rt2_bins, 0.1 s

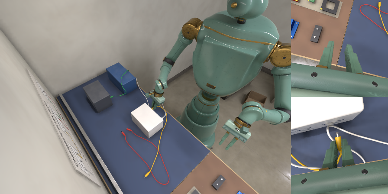R 397 -281 849, 28 -8 -96, -25 -97 1, 10. L 485 206 1015, 64 -11 -76, -17 -99 0, 24. Base. Camera 947 90 1778, -49 -40 -77, -59 80 -3

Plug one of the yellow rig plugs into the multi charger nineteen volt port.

0 130 127 129 128 129 128 254 128 128 128 128 128 128 199 128 128 128
